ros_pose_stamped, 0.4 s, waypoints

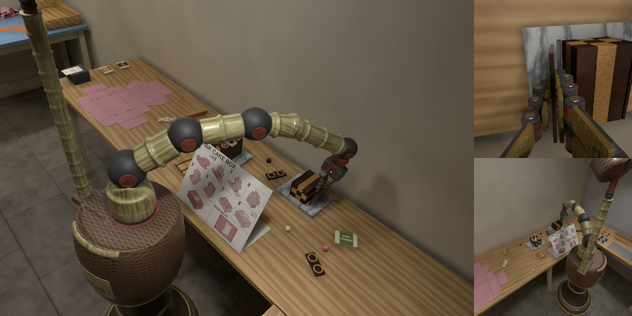R 656 -500 123, 9 17 -98, 24 95 18, 5. Base. Camera -511 -721 1222, 66 38 -65, 54 -84 7
pose: {position: {x: 0.6560, y: -0.5000, z: 0.1228}, orientation: {x: 0.122, y: 0.988, z: 0.088, w: 0.034}}
gripper: {position: 0.0053}
base: {forward: 0.0000, left: 0.0000, turn_left: 0.000}

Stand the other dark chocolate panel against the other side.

pose: {position: {x: 0.6561, y: -0.4972, z: 0.1238}, orientation: {x: 0.122, y: 0.988, z: 0.089, w: 0.034}}
gripper: {position: 0.0000}
base: {forward: -0.0001, left: -0.0002, turn_left: 0.000}
